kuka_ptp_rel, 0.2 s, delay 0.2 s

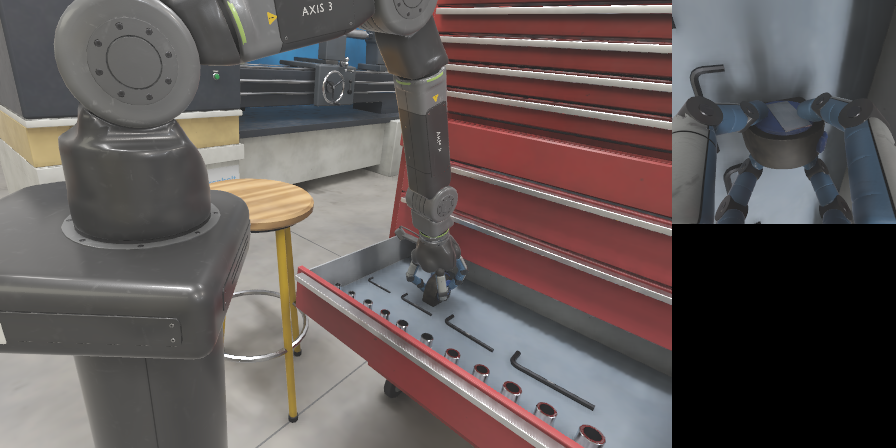R joints 61 65 5 91 -2 1 35, 350 -493 569, 26 -30 -92, -11 -95 28, 42, tips 0 -30 145, 28 -2 145, -2 28 145, -28 1 145. Camera -409 -186 1035, 92 -7 -40, -4 -100 8

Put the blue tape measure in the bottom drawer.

GRIP(48.1)
SET_thumb({thumb_x 0.0, thumb_y -4.6, thumb_z 0.5})
SET_index({index_x 5.6, index_y -1.4, index_z 0.4})
SET_middle({middle_x -1.1, middle_y 5.3, middle_z 0.5})
SET_ring({ring_x -5.3, ring_y 1.3, ring_z 0.6})
